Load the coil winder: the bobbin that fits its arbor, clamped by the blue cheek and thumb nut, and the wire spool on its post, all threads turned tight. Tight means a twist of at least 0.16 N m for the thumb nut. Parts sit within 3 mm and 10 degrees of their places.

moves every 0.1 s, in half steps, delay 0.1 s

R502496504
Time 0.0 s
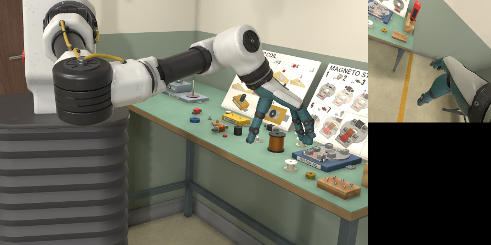C517 R555581493500600500598500519096t515488623i521606624m504606625r487607622l472604602e463547446

R502492504
R500478504e501508506
R500460504e504508511
R499446503e505498513
R499450503e505492513
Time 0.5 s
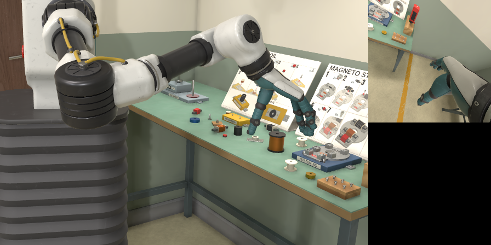C517 R555574493500600500598500520096t515488623i521606624m504606625r487607622l472604602e464549449

R502454504e504486511
R502460504e503482510
R502462504e502476508
R502468504e498474505
R500482504e496480502
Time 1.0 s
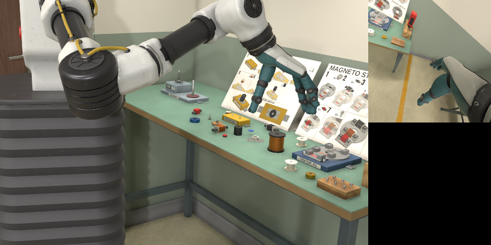C517 R555563493500600500598500520096t515488623i521606624m504606625r487607622l472604602e465544452

hold
hold
hold
hold
hold
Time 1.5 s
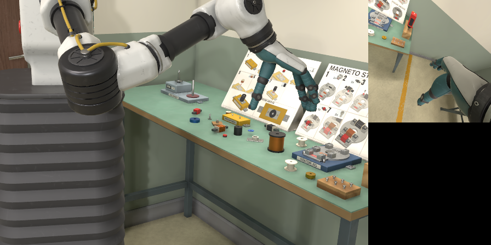C517 R555563493500600500598500520096t515488623i521606624m504606625r487607622l472604602e465544452

hold
Ri501500500m501500500r500484501l500495502
Ri502500500r500456492l502471507
Ri502500500m502500500r502438465l506442491
Rr503453448l507442463
Rr502479458l505468455
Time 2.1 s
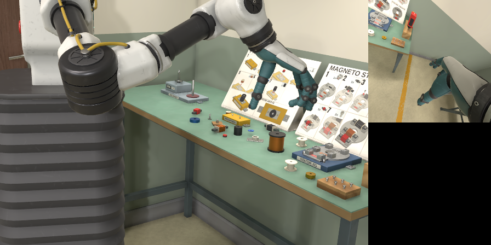C517 R555563493500600500598500519096t515488623i523606624m506606625r489543589l478545593e465543452

Rr501497481l501493470
Rl500501487
R502498504t500503501i500496501m500496500r500501496
R508510510t500512501i500485501m500488500
R518528520500498500500m500488500
